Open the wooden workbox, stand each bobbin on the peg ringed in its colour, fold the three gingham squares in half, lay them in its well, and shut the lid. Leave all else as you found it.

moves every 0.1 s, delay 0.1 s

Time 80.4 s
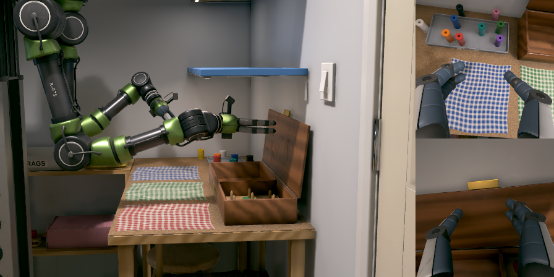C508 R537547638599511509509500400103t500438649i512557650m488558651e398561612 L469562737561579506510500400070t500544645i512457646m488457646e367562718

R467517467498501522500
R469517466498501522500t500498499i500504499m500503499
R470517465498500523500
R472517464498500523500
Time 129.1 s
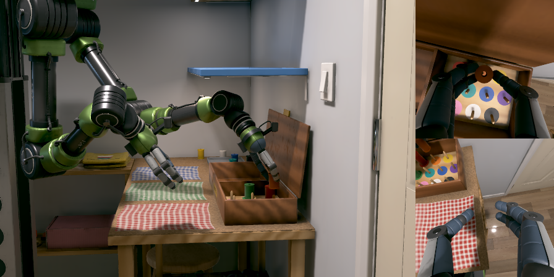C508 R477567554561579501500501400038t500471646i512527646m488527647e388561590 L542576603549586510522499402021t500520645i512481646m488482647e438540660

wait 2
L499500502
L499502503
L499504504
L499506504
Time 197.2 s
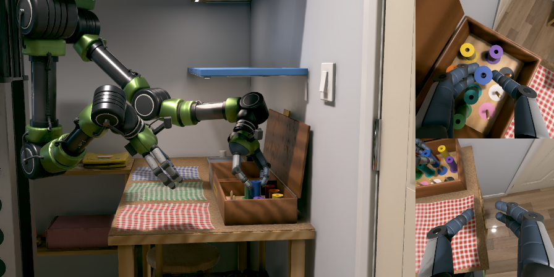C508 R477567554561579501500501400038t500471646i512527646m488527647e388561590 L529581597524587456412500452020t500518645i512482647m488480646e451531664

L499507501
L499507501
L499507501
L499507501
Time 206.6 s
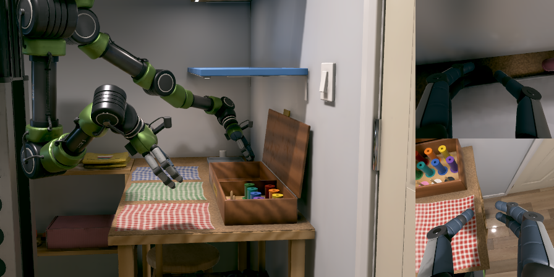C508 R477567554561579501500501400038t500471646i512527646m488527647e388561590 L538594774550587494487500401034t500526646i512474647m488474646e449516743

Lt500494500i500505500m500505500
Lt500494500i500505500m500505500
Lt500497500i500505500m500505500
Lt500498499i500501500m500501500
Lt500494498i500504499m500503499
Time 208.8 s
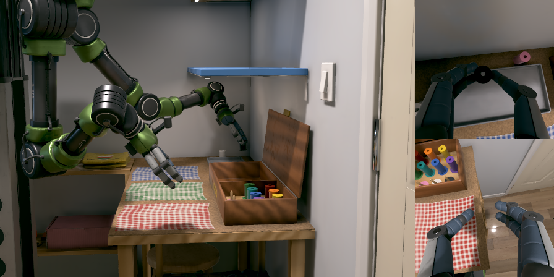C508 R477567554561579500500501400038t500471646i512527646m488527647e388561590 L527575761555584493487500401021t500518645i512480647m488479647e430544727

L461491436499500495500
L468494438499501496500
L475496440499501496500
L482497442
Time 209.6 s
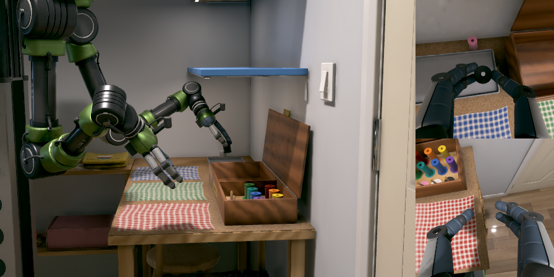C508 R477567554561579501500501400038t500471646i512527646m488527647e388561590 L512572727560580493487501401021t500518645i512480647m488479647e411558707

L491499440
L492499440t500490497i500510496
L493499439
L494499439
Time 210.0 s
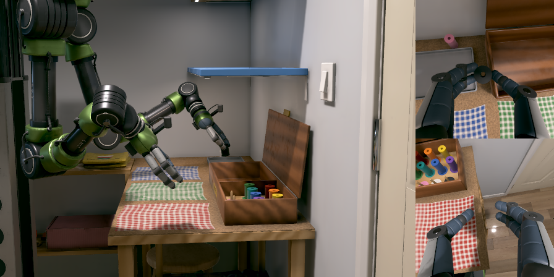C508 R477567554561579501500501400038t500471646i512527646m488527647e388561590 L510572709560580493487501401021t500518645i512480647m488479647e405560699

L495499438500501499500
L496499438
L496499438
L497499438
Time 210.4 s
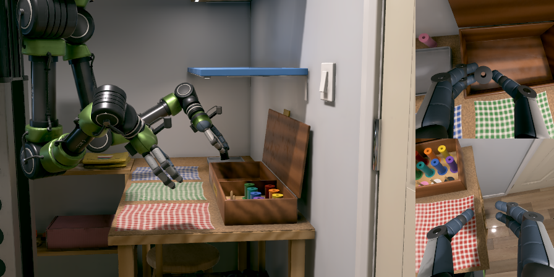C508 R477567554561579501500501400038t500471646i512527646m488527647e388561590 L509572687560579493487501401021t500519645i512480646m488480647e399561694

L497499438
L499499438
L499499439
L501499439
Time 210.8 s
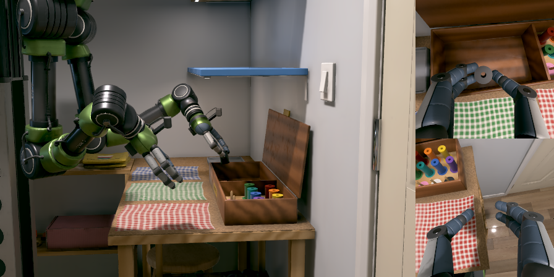C508 R477567554561579501500501400038t500471646i512527646m488527647e388561590 L508572670561579493487501401021t500519645i512480646m488480647e398562692

L501499439499501499500
L502499440
L502500440
L502500440
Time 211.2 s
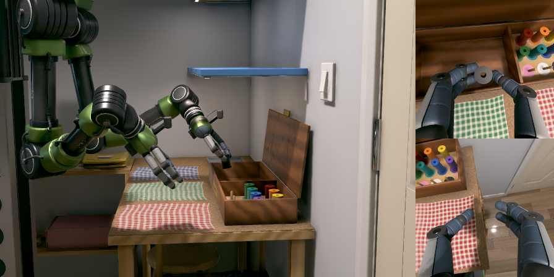C508 R477567554561579501500501400038t500471646i512527646m488527647e388561590 L509572652561579492486501401021t500519645i512480646m488480647e400561689

L503500440
L503499440500500501500
L503499441
L503500441
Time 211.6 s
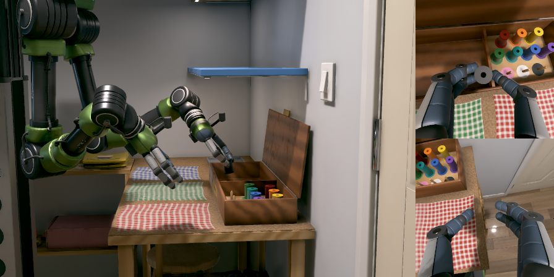C508 R477567554561579501500501400038t500471646i512527646m488527647e388561590 L511572633561579492486501401021t500519645i512480646m488480647e405560685

L502500441
L503500440
L503500440
L503500440
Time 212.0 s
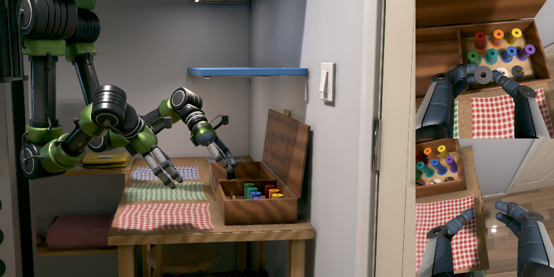C508 R477567554561579501500501400038t500471646i512527646m488527647e388561590 L512572615560579492486501401021t500519645i512480646m488480647e411558678

L503500442
L502500450499501500500
L502500460499501501500
L502504472500501504500
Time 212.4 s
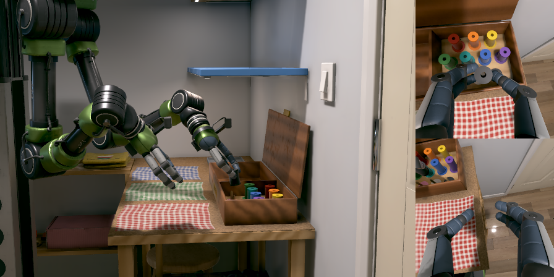C508 R477567554561579501500501400038t500471646i512527646m488527647e388561590 L514573595560580492486501401021t500519645i512480646m488480647e418553667

L503507481501500508500
L502510489501500510500
L502509494501500510500
L500507498
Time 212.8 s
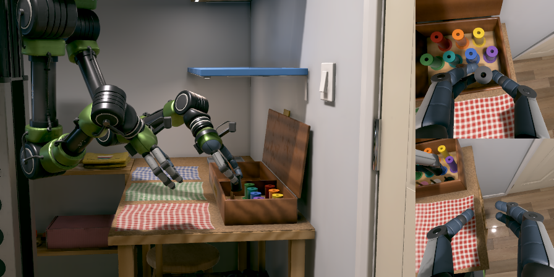C508 R477567554561579501500501400038t500471646i512527646m488527647e388561590 L514575589555583493486501401021t500519645i512480646m488480647e422551663

hold
hold
hold
hold
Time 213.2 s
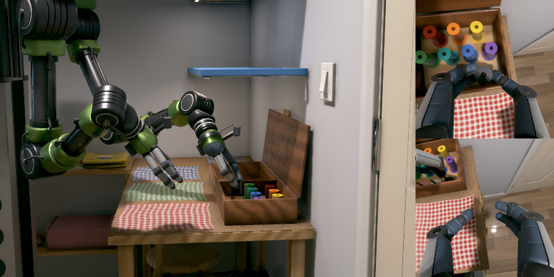C508 R477567554561579501500501400038t500471646i512527646m488527647e388561590 L514577588550586493486500401021t500519645i512480646m488480647e424549662

hold
hold
L500500502
L500500503
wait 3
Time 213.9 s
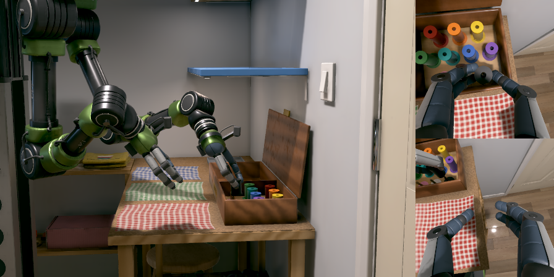C508 R477567554561579501500501400038t500471646i512527646m488527647e388561590 L515577588550586493486500401021t500519645i512480646m488480647e424549662

hold
L499500500
L499502499
L498504499
L498505499
L499506500
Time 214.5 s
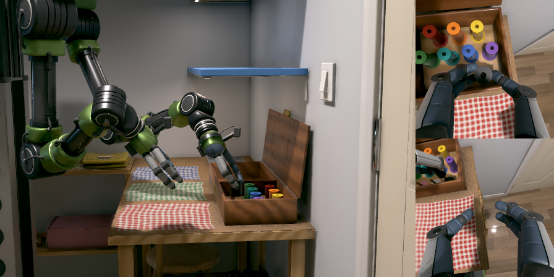C508 R477567554561579501500501400038t500471646i512527646m488527647e388561590 L515578588550586493486500401021t500519645i512480646m488480647e424549662

L499506501
L499506501
L499506501
L499507501
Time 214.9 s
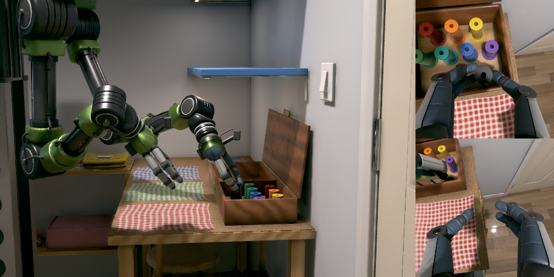C508 R477567554561579501500501400038t500471646i512527646m488527647e388561590 L515580588550586493486500401021t500519645i512480646m488480647e423550663

L499507501
L499507501
L499506501
L499506501i500508498m500510496
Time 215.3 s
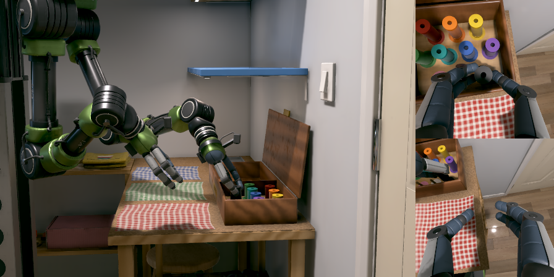C508 R477567554561579501500501400038t500471646i512527646m488527647e388561590 L515582588550586493486500401021t500519645i512480646m488480647e423550663

L499506501
L499505501
hold
hold
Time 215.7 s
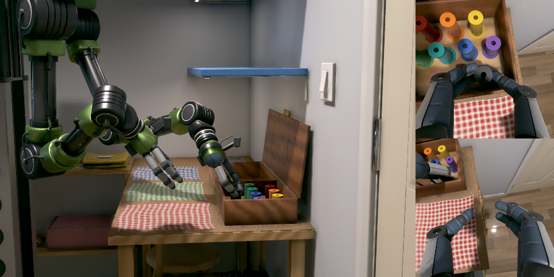C508 R477567554561579501500501400038t500471646i512527646m488527647e388561590 L515585588550586493486500401021t500519645i512480646m488480646e423550663

hold
hold
Lt500495499i500505499m500505499
Lt500501500i500501500m500501500
Lt500501500i500498500m500498500
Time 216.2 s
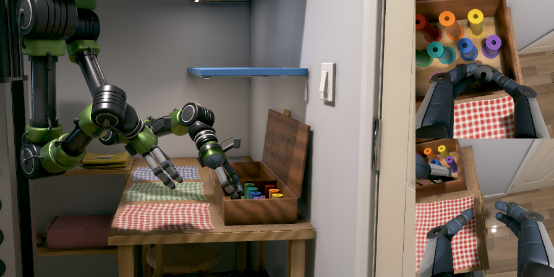C508 R477567554561579501500501400038t500471646i512527646m488527647e388561590 L515585588550586493486500401022t500519646i512480646m488480646e423550663

Lt500502500i500497500m500497500
Lt500503500i500496500m500496500
Lt500504500i500496500m500496500
Lt500504500i500498500m500498500
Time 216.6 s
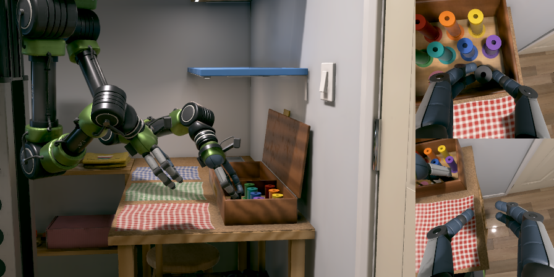C508 R477567554561579501500501400038t500471646i512527646m488527647e388561590 L515585588550586493486500401027t500522646i512477647m488477646e423550663

hold
hold
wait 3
L497488501t500505499i500495500m500495500
L495478502500499500500
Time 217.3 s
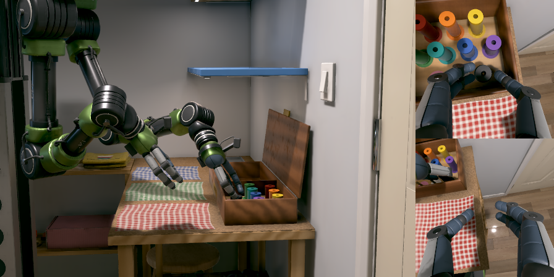C508 R477567554561579501500501400038t500471646i512527646m488527647e388561590 L515585588550586493486500401033t500526646i512475647m488475646e423550663

L494471507500497499500
L493473516500494497500t500502500
L493480535500491495500
L493486553499489494500
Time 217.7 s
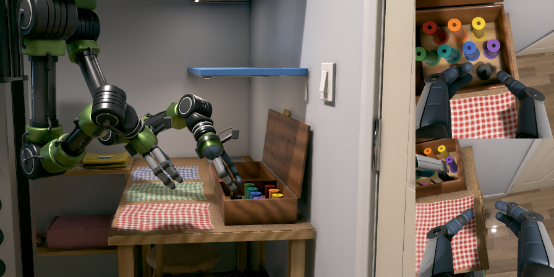C508 R477567554561579501500501400038t500471646i512527646m488527647e388561590 L513577590551586495489500401043t500531645i512471647m488470647e421552665

L493491565499487493500
L493495570499487494500
L493497568500488496500
L494499566501490498500
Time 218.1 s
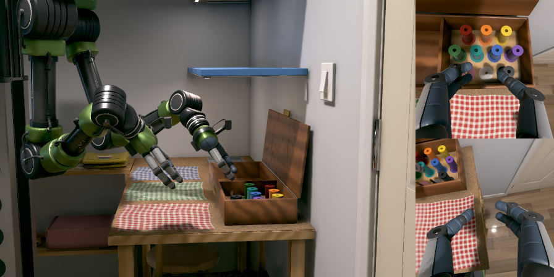C508 R477567554561579501500501400038t500471646i512527646m488527647e388561590 L512575607557582500500500400043t500531645i512470647m488470647e413556673

L496499564501491499500
L497499563501491499500
L498499563500491499500
L498499563500491500500
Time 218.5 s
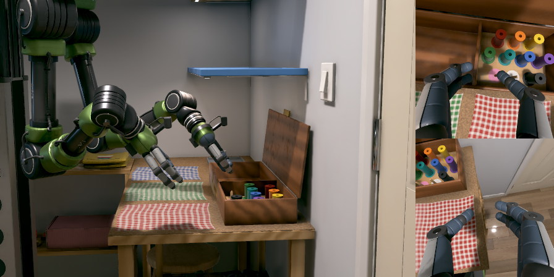C508 R477567554561579501500501400038t500471646i512527646m488527647e388561590 L510574629558581507512500401043t500531645i512470647m488470647e404560683

L499500563500491500500
L499500563501491500500
L500500563501491500500
L500499563501491500500
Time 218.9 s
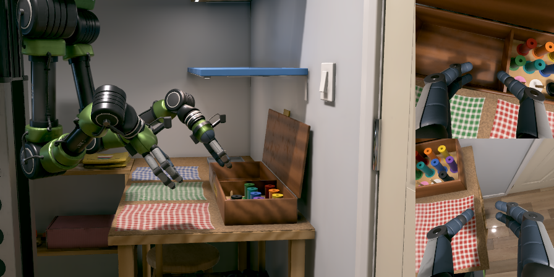C508 R477567554561579501500501400038t500471646i512527646m488527647e388561590 L510575649557581512521500402043t500531645i512470647m488470647e399561688

L501499564500491500500
L501499563500491500500
L501499564500491500500
L500500563501491500500
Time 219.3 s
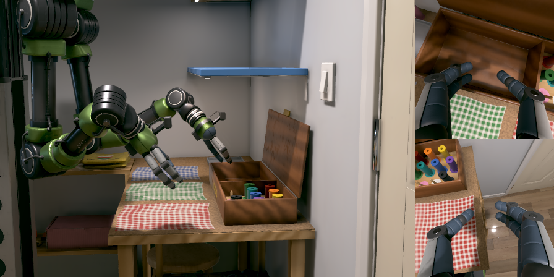C508 R477567554561579501500501400038t500471646i512527646m488527647e388561590 L510574668556581517530500405043t500531645i512470647m488470647e395562691

L500499563501491500500
L500499563501491500500
L500499563500491500500
L500500563500492500500
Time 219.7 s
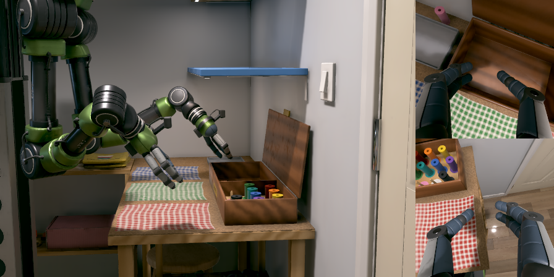C508 R477567554561579501500501400038t500471646i512527646m488527647e388561590 L511574688554581522539500408043t500531645i512470647m488470647e394562692

L500500563500493500500
L499500563500494501500
L499500563500494501500
L499500563500495501500
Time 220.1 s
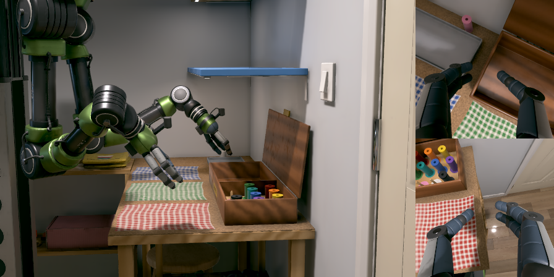C508 R477567554561579501500501400038t500471646i512527646m488527647e388561590 L511575707551582526545500411043t500531645i512470647m488470647e396562694

L499501563500495501500
L499501563499495501500
L499501563499495501500
L498502563499495502500
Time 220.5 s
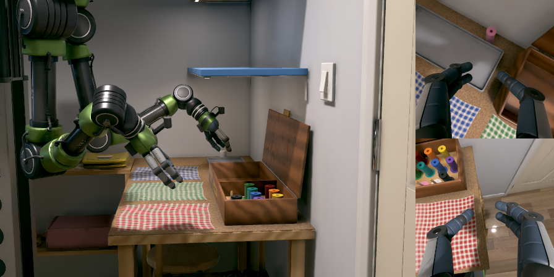C508 R477567554561579501500501400038t500471646i512527646m488527647e388561590 L511575727549583528550500413043t500531645i512470647m488470647e401561698

L498502563499495502500
L498503563500495502500
L498503563500495501500
L499503563500495501500
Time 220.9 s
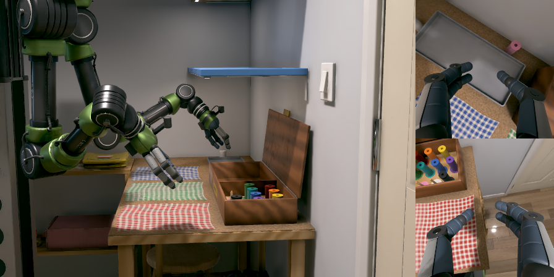C508 R477567554561579501500501400038t500471646i512527646m488527647e388561590 L510576746546584529554500416043t500531645i512470647m488470647e406559704

L499503563499495501500
L499504563499495502500
L498504563499496502500
L498504563500496502500
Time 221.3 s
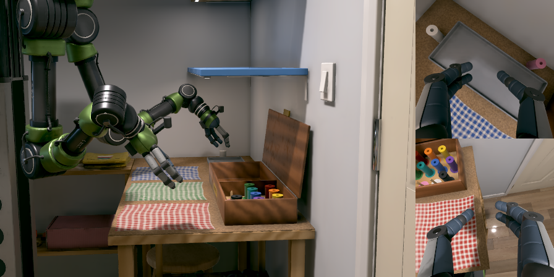C508 R477567554561579501500501400038t500471646i512527646m488527647e388561590 L510578766543585530558499419043t500531645i512470647m488470647e412556713

L498504563500495501500
L498504562500495501500
L498504562499495501500
L498504561499495502500
